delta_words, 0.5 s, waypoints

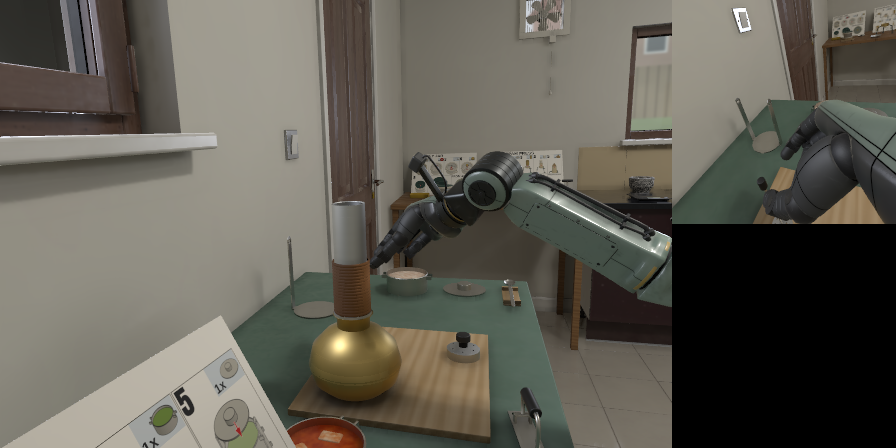R 71 221 842, -71 69 13, 18 0 98, 28, tips 20 23 148, 20 88 149, 8 53 88, -13 48 79. Camera 426, -1 19 98, 100 5 0

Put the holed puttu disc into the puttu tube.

R left 31 down 29 away 6 close 20t500514501i501486501m500500502r500500501
